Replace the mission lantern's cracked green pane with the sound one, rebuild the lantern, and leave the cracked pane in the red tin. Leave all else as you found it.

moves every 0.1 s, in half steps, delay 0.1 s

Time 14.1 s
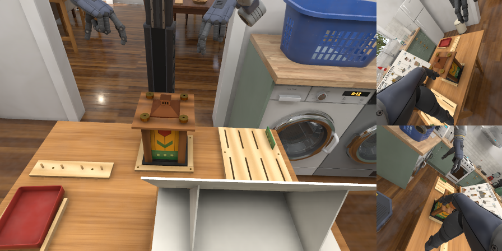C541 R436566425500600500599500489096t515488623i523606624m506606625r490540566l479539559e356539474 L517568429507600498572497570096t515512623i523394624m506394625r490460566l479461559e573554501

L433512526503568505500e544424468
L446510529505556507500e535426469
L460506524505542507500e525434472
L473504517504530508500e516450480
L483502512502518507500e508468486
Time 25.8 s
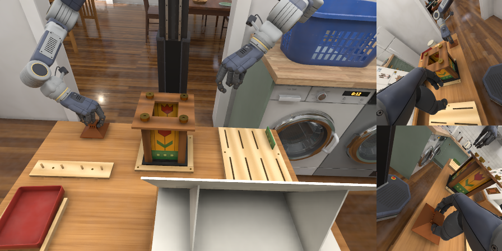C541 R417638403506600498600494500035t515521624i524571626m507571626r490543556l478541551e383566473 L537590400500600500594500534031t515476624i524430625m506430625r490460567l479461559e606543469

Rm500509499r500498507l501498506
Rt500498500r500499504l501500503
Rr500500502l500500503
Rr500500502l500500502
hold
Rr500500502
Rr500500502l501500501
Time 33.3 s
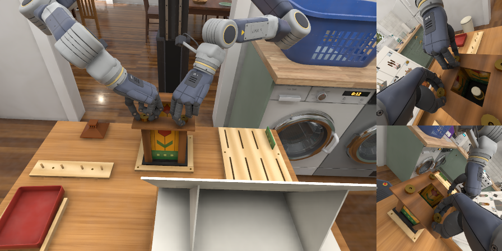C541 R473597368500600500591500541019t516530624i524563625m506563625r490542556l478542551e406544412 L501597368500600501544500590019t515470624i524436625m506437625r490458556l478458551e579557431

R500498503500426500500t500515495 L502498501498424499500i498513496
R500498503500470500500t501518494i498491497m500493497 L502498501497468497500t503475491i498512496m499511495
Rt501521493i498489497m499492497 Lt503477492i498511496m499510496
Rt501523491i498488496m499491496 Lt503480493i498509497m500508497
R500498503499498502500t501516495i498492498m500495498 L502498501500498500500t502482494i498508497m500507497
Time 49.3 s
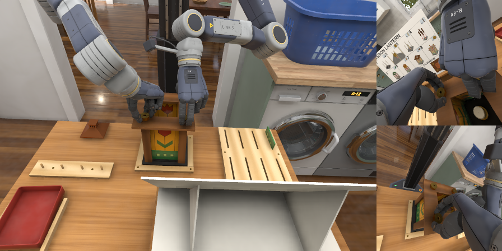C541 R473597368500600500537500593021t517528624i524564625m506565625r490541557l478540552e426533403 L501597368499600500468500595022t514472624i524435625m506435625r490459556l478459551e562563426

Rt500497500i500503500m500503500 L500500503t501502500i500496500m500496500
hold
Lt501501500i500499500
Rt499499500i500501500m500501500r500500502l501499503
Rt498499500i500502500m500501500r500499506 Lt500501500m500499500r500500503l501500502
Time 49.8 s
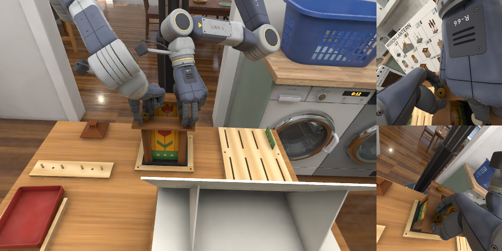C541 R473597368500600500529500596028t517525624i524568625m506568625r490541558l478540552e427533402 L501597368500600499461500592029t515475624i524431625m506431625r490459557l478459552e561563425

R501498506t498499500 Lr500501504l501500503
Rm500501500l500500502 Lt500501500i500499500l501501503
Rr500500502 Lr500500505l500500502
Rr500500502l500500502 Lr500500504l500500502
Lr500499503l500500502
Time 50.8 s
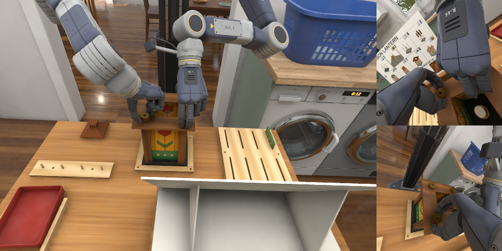C541 R473597368499600500571501571031t515524624i524570625m506570625r490540566l479539559e409538409 L501597368500600500509500600031t515476624i524430625m506430625r490460566l478460559e575560430

R500496503500600497500e415534558 L500498503500598500500
R502496501500590497500 L502498501500592503500
R499498502500586500500e444518547 L502498501500586503500
R500500503500584500500 L503498500499584502500
R500500503498582499500e472530544 L500498500499584502500
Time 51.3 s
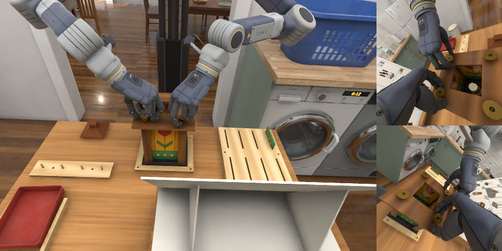C541 R473597368499600500599501488031t515524624i524570625m506570625r490541566l479539560e391545423 L501597368501600500584499555031t515476624i524430625m506430625r490460566l479461559e585547427

R500498503498582499500 L499498502502582501500
R499498504500584500500e500532528 L497498503502584501500
R500500503500584500500 L499498502500586500500
R500500503500586500500 L499498502500586500500t500499500
R500500503500594500500t500504500i500496500m500496500 L500498503500592500500t500495500i500504500m500505500
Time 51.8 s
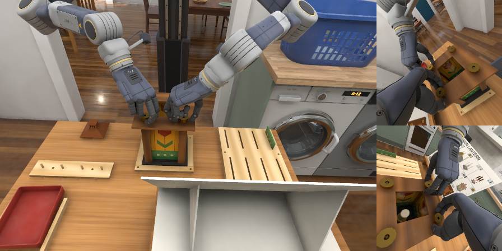C541 R473597368500600500561500420031t515524624i524570625m506570625r490541566l479539560e392556431 L501597368501600500597499477031t515476624i524430625m506430625r490460566l479461559e573542415

R500500500500604500500e570542487 L500498503500602500500e406460438
R499500502502608501500i500496500m500496500 L500498500500608500500t500495500i500504500
R499500502500608503500t500503500i500496500m500496500e595518461 L500498500498608499500t501500500i500504500m500504500
R499500504500552503500t500499500i500501500m500501500 L500498503498550499500t500499500i500499500m500501500
R499500504500462503500t501507498i499498499m500498499r500500499l500500499 L500500503498462499500t500490497i500503499m500504498r500500499l500500499
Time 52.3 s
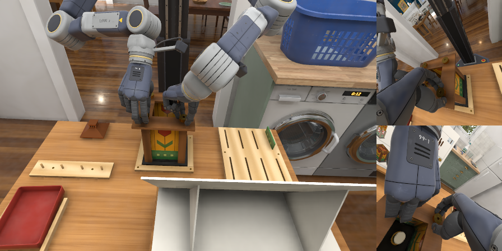C541 R474597368501600499472500404023t515527624i524564625m506565625r490541566l479539560e410564426 L500597368499600500540500408023t516473625i524435625m506436625r490460566l479461559e551533403

R499502504500408503500t501515496i499494498m500494497r500500497l501500497e423480525 L503502505498408499500t501482495i499507498m500507497r500500497l500500497e592530536
R501500506499392502500t501520494i499491498m500491497 L503500505500392500500t502479493i499510497m500509496
R500498503500396500500i499492498r500500497l501501497 L502498504502396501500t504480493r500500497l501499497e593536557
R499500502500404500500t500518495i499491498m500491497r500500497l501500497 L500498503500404500500t505480493i498509497m500510496r500500497l501499498
R499500502500410500500l500500498 L499498504500410500500l501499498
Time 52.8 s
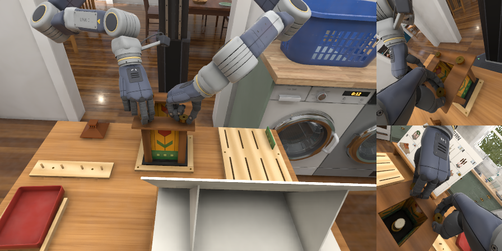C541 R473597368500600500553500415019t516530623i524563625m506564624r490540562l479540556e391555431 L501597368501600500595499468018t513469624i524436625m506436625r490460562l479460556e575542416

R499498502500416500500r500500497l500500498 L499498504499412502500r500500497l500500498e552516550
R499498502501418498500t500518494r500500497l500500498 L499498504499414502500l500500498e540516545
R500500500501416498500 L499498504499416502500t505480493r500499497l500500498e523532544
R502500501500416500500r500501498l500501498 L499498504499416502500
R502500501500414500500 L497498503500416500500i499510497r500499498l500499498
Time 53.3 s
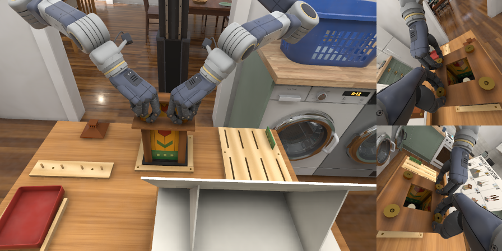C541 R473597368500600500598500480019t516530624i524563625m506564624r491540558l479539553e392545422 L501597368500600500588499548018t515469624i523435625m506436625r490459558l479460553e585549429

R502500501500412500500 L497500503500414500500
R500500503500410500500r499501499l500501499 L497498503497412500500
R500500503502404501500 L496498502497404500500r499499499
R502500501502394501500t500514496i499493498m500493498e605454436 L496498502497394500500t502485496i498508498m499507498
R502500504502390501500t500505499i499498499m500498499r501500500 L497498500498390499500t501495499i499502500m500502500r500499500
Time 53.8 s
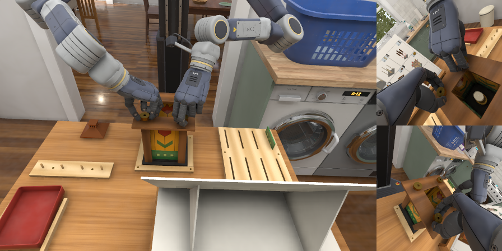C541 R473597368500600499578501562019t517530624i524563625m506564624r490542557l478541551e412538407 L501597368500600501520499598018t516470624i524435625m506437624r490458557l478459551e573561430

R502500504502406501500t500499500i500501500m500501500l500499501 L497498500498404499500t500501500i500499500m500499500r501501501e416516464
R502500504502482501500t500498500i500502500m500502500 L497498500498482499500t500501500i501497500m501497500
R502500504502564501500t499497500i500503500m500504500e438520519 L499498502498566499500t501502500i500496500m500496500e555488521
R499498504500602500500t499497500i500503500m500504500 L500498503497602500500t500502500i500497500m500496500
R499496504500606500500i500503500m500502500 L500498503497608500500i500499500e581458521
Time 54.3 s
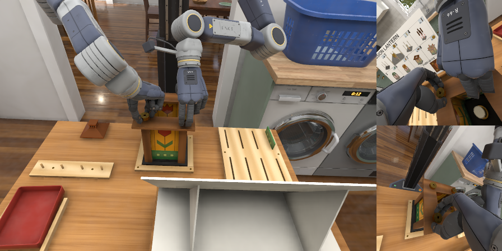C541 R473597368499600499568501573025t517526624i524566625m506567625r491542557l478540552e410538408 L501597368500600501505499600026t516474624i524432625m506434625r491459557l478459551e574561431

R501496506501600498500m500501500r500499501 L499498504500600500500t499501499
R500498503500592497500i500502500r499500503l500500503e429528556 L500498503500592500500t500501500r500500501l500501501
R500500500498586499500t499499500m500501500r499499504l501499503 L500498500500588503500t500502500i500499500m500499500r499500503l501502503
R500500503500584500500 L501498498500584503500r499500504l500501505
R501500506501582498500r500499505l501498503e471530543 L500496500499584502500l500501504
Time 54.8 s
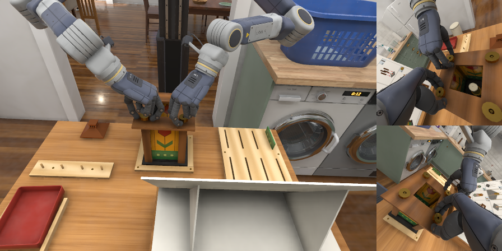C541 R473597368499600500600501491030t516525624i524570625m506569625r490541560l479540555e391546423 L501597368501600501582499557029t515475624i524431625m506431625r490459559l479460553e585547428

R500498503501582498500e486536540 L499496502499584502500r500500502l500500503
R500498503500584500500r500500504l500500502 L497498503500582503500r500500502l501501502
R500498503499584502500l500500501 L499498502500584503500r500500502l500500502
R500500503500586500500l500500501 L499500502500586500500m500499500r500500502l500500502
R500500500500592500500t500501500i499499500l500501502 L499500502498592499500t500498500i499500500m500501500r500501503l500500502
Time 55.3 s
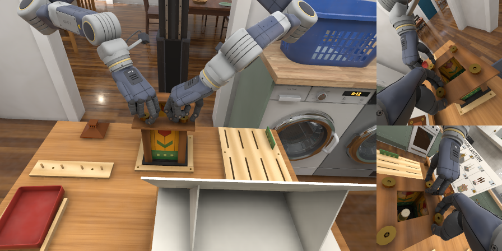C541 R473597368500600500563500422030t516524624i524570625m506569625r490540565l479538558e392556431 L501597368500600500598500481030t515476624i524431625m506431625r490459563l478461558e574543416

R500500500499600502500t500508499i499496500m500497500r500500499l500501500 L499500502500600500500t500492498i499503499m500504499r500500501l501500500e409460437
R500500503500608503500t499504500i500496500r500500501l500501501 L499498502500606500500t500496500i500504500m500504500r500500502l501500501
R497500503502610501500t499503500i500496500m500496500e593518462 L500498503498608499500t500497501m500504501r500500501
R499500504500590503500t500497500i500496500m500496500r500500501 L500498503498588499500t499504501m500503501l500500501
R500500503500546503500 L500498503501544498500i500503500m500504500
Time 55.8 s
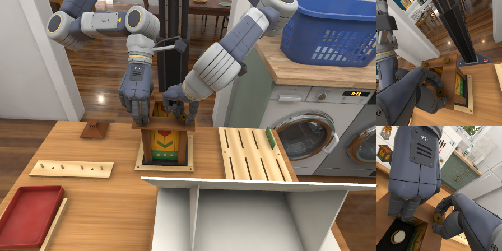C541 R473597368501600500472500404024t514527624i524565625m506566625r490540566l478539559e412564426 L501597368499600500540500408023t516473625i524434625m506435625r490460566l479461560e548533403

Rt501503500i500499500m500499500 L502498504501512498500t500498499i500499500m500501499
Rt501513498i499496499m500497499r500500497l501500498 L503498503498502499500t501489498i499502499m500504498r500500499l500500499
R501500506t502520495i499493497m499493497 Lt501481495i499506498m500507497r500500497l501500497
R500500503500494500500t502520494i499491497m499492497r500500497l501500497 L502500504498494499500t501481495i499508498m500509497
R499500502500458500500t502520493i499489496m500490496r500500497 L502500504498458499500m499510496r500500497l501500497
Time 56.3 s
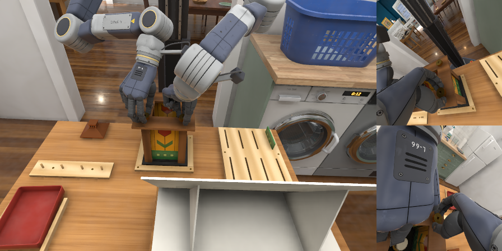C541 R474597368500600500461500408019t515530624i524564625m506564625r490540564l479539557e414564426 L501597368500600500529500404019t515470624i524435624m506436625r490460564l479461558e547533403

R499500502500416500500t502519494r500500497l500500498e427490526 L502500504500416500500t502480494i499508498m499510496r500500497l501500497e585526525
R500500503499396502500r500500497l500500498 L502500504500394500500
R500500503499390502500r500500497l500501498e417464520 L500500503500390500500r500500497l500500498e604540556
R500500503500396500500 L500500503499398502500t504481494r500500497l500500498
R500502503501404498500r500501497l500501498 L500500503500404503500e575530560
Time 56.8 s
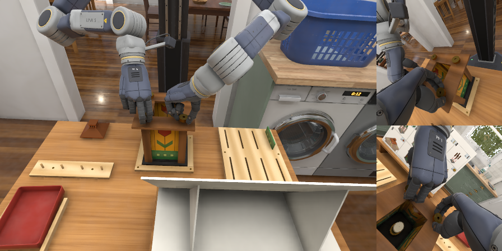C541 R473597368499600500542500409018t515530624i524563625m507564624r490540560l479540554e393557431 L501597368501600500591499458018t514470624i524436625m506437625r490460560l479461554e573542415

R500500503501410498500 L500500503500410503500r500499498l500499498
R500500503500414497500 L500500503499414502500
R500500503500416497500i498490498r499501499l500501498 L500500503499416502500e531530548
R500500503500418500500 L500500503500418500500r499499499l500499499e516536541
R500500503500416500500 L500500503500418500500
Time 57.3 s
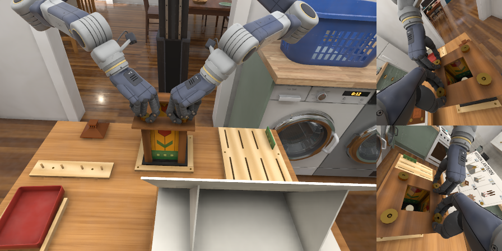C541 R473597368500600500596500471018t515530624i524563625m507564624r490541557l478541552e391546424 L501597368500600500592500539018t515470624i524436625m506437625r490459557l479460552e584549428

R500500503500414500500i498490497r500501499 L500500503500416500500
R500502503500414500500 L499500502500412500500r500499499l500499499
R500502503500408500500 L499500502500408500500
R500502503502398501500e594458437 L499500502500400500500
R500502503502394501500t501512497i499495498m500495498 L500500500500392500500t501489497i499504499m500505498
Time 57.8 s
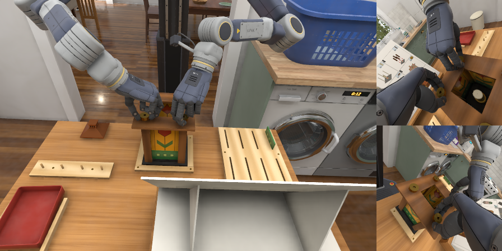C541 R473597368500600499585500553019t515529624i524562625m507563624r490542556l478542551e409539409 L501597368499600500532500595018t515470624i524436625m506437625r490458556l478458551e575561432

R500502503500392500500t500501500i500499500m500499500 L500500500501390498500t500499500i500501500m500501500e408520462
R500500503500432500500t500499500i500501500m500502500 L500500500500432497500t500501500i500498500m500499500
R500502503500520503500t499498500i500503500m500503500 L499500502500518497500t500502500i500497500m500497500
R499502504500584503500t499497500i500504500m500504500e414530531 L500502503500584497500t501502500i500495500m500496500e568484524
R498498506499606502500t500497500i500504500 L502500504500608497500t501502500i500498500m500496500
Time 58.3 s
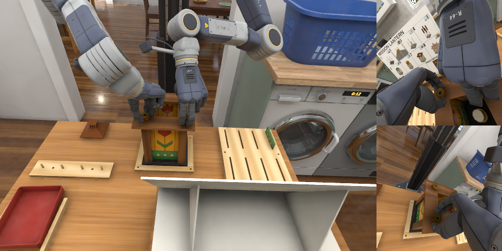C541 R474597368500600500559500581024t515527624i524565625m507566624r490542556l478542551e414537406 L501597368499600500493500600024t515474625i524434625m506435625r490458556l478458550e571563430

R499498504500606500500 L502498504501606498500t500501499
R499498502498596499500t500499500i500503500m500501500r500499502l500499502e421532557 L502500504500598500500t500501500i500500501m500498500r500501502l500501502e557446497
R499498502498590499500m500501500r500499504l500499503 L503500503500590500500t500501500i500499500r500503503l501503503
R500500503500586500500m500502501l501498506 L503498500500586500500i500498500r500501506l500501504
R500500503501582498500r500499506l500500504 L501498498502584501500r500501504l500501503
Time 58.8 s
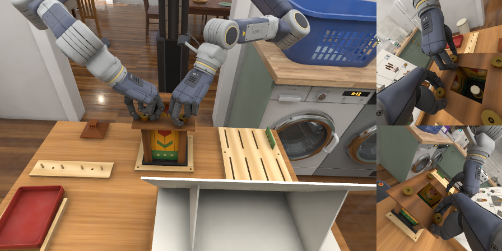C541 R473597368499600500600501500030t515524625i524570626m507569625r490541559l478541553e393546422 L501597368501600500576499565029t515476624i524432625m506431625r490460559l478460553e585550429

R500498503500582497500i499500500l500500502e478532544 L500498500502586501500r500500503l500500505
R500498503500586500500r500499505l500500502 L499498502502586501500r500500502l501501504
R500498503500588500500r500500502e506536528 L499498502502588501500r500500502l501500504
R500500503500588500500r500500502 L500498503499590502500m501499500r500500502
R499500502500592500500t500505500i500495500m500495500l501499502 L500498500499592502500t500496500i500503500m501504500r500500503
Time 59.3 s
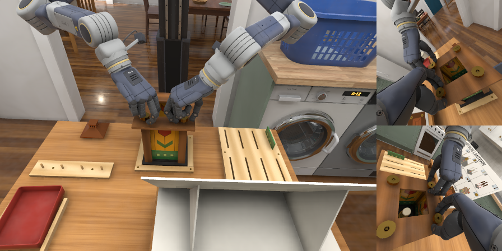C541 R473597368500600500569500427031t515524625i523570626m507570626r490540565l478540558e392556432 L501597368501600500599499488030t515476624i524430625m506431625r490460564l479461559e576544418

R499500502499600502500m500494500 L500498500500598500500t500495500i500504500
R499500502500606503500t500505500i500494500m500494500e576536479 L500498503500604500500t500495500m500505500e399456437
R500500503502610501500t500502499i500499499m500499499 L500500503498608499500t500496500i500504500m500505500
R500500503500596503500t501509498i500497499m499495498r500500498l500500499e581510463 L499498502498594499500t500501500i500504500m499500500
R499502504500516503500t502517495i499494498m499493497r500500497l500500497 L500498503500516497500t500496499i499500500m500502499
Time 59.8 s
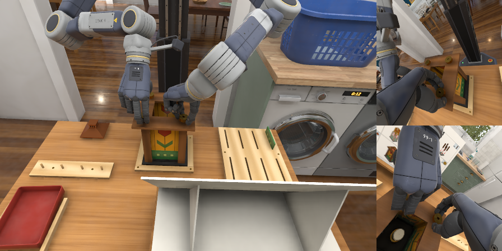C541 R474597368502600500479500402023t515528624i523565625m507566626r490540566l479539559e411565427 L501597368499600500547500412022t516472625i524435625m507436626r490460566l479461560e550534403

R500500503500434503500t503521493i499491497m499490496l501500497e445490520 L502500504500434497500t500487496i499503499m500505498r500499498l500500498e564520523
R500500503500398503500r500500497 L503500505500398500500t501480493i498508497m500509496r500500497
R500500503499392502500t501520493i499491497m500491496r500500497l501501498e419464517 L502498504499392502500t503481494r500500497l501500497e601540556
R500500503500398500500i499491498l500500498 L500498503499398502500t504480494i499508498m499510496r500500497
R500500503501404498500t500520494r500500497l500500498 L500498503499404502500r500500497l501499498e572530558
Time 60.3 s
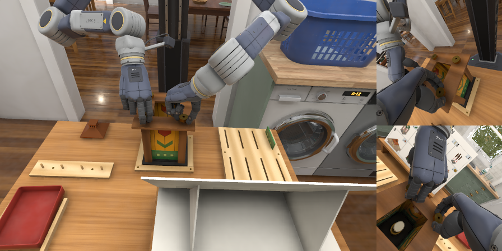C541 R473597368499600500544500410018t517530624i524564624m506564625r490540562l479539555e394558432 L501597368501600499591499459019t514470624i523436625m506436625r490460563l479461557e573543415

R500498503501408498500l500500498 L500498503499408502500r500500497l500500498
R500500503500412500500r500501497l500501498 L500498503499412502500r500500497l500500498
R502500501500414500500 L500498503500414503500e526532547
R502500501501414498500 L499498502500414503500r500499497l500499498e512538543
R500500503500412497500t499520493m500491497r500501498l500501499 L499498502500412500500
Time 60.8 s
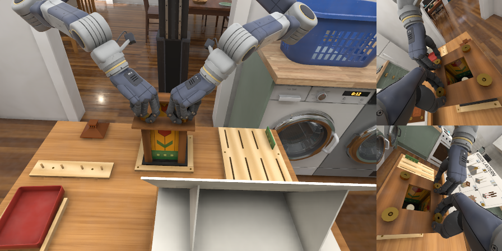C541 R473597368499600500597501474018t516530624i524563625m506563625r490541558l479540553e392547423 L501597368500600500591500542018t515469624i524435625m506436625r490460559l479460554e584551429

R500500503498412499500 L499500502500412500500
R500500503500412500500 L499498502500412500500r499499498l500499498
R502500504502406501500r499501499l500501499 L499498502500406500500
R502500504502396501500t499518494m500492497 L499500502498398499500t502483495m500508497
R502500504500390500500t499508498i499496499m500496499e613452442 L500498500498392499500t501492498i499503499m500504499r500500501l500500501e415530468
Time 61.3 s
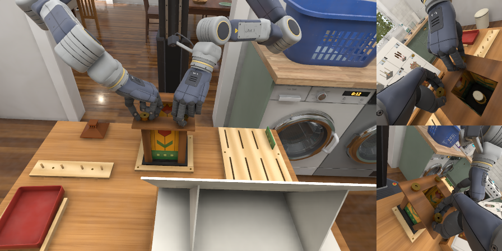C541 R473597368500600500582500557018t516530624i524563625m506564625r490542556l478542551e411540409 L501597368499600500526500597019t515470624i524436625m506437625r490459556l478458551e573563432

R502500504499392502500t500499500i500501500m500501500r501499500l500499501 L500498500501390498500t501500500i500499500m500499500
R502500504500424503500t500499500i500502500m500502500 L502498501500422497500t500501500i500498500m500498500
R502500504502468501500t499498500i500503500m500503500 L500500503500468497500t501501500i500496500m500496500
Rt499497500i500504500m500504500 L500500503t501502499i500495500m500496500
Rt499497500m500504500 Li500497500
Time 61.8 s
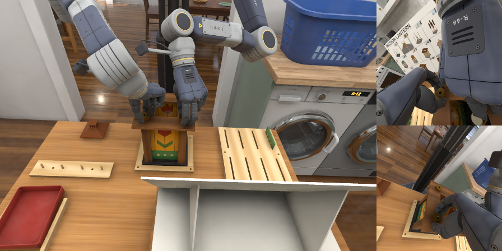C541 R474597368501600500530500595024t516527624i524566625m506566625r491541556l478541552e427533403 L501597368499600499461500592025t514473625i524433625m506434625r490459557l478458552e559565427

Lt501502499
Rr500499502l501500502 Lt500501500
R497498503i500501500r499499506 Lt500501500m500499500r500501504l500500502
R495500503t499499500r499500505l501499505 Lt500501501l501503503
Rr500500503l500499503 Li500499500l500501503
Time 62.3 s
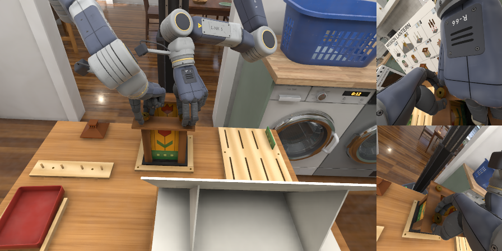C541 R473597368501600500530500595030t516525624i524569625m506569625r490540560l479541554e427533403 L501597368500600500461500592030t515475624i524431625m506431625r490459559l478459554e559565427

Rr500500502l500500503 Lr500500502
Rr500500502l500500502 Lr500500502l500500502
Lr500500502
R500498503499512502500r500500502 L500498503500514500500r500500502l501500502
R500500503499554502500r500500502l500500501e449514513 L499500502500556500500r500500502e550492517
